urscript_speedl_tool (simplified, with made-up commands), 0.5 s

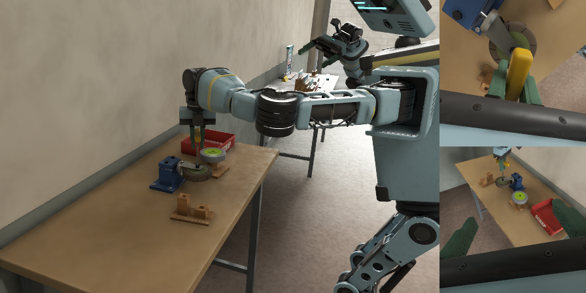R 359 177 1349, -79 41 -46, -59 -28 76, 110. L -60 417 1034, 1 100 0, 100 -1 10, 17. Base. Camera 593, 1 38 93, 100 -3 0

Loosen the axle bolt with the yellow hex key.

right: speedl(in_tool([0.000, 0.000, 0.000, 0.00, 0.00, 0.00]), a=5)
right: rq_move(0)
left: speedl(in_tool([0.002, 0.003, 0.001, 0.01, 0.00, -2.13]), a=5)
left: rq_move(254)
set_base([0.000, 0.000, 0.000])
